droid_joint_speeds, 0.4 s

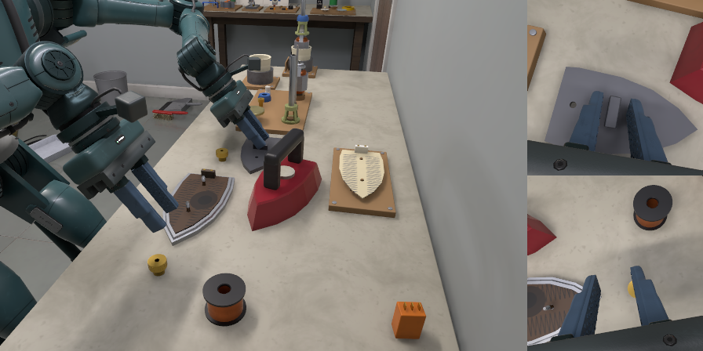R joints 76 54 -78 131 -128 86 75, 451 -185 90, 54 1 -84, 0 -100 -1, 32. L joints 76 49 -90 118 -140 74 75, 512 177 32, 61 1 -79, -1 -100 -2, 26. Torso joints 267. Base. Camera 663 -575 401, -16 84 -51, 98 19 0

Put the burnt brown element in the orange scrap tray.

[0.09, -0.83, -0.07, -0.19, -0.08, 0.41, 0.48, 0.80, 0.05, 0.00, 0.03, 0.02, 0.06, 0.04, -0.03, 0.77, 0.002, 0.000, 0.000, 0.000]
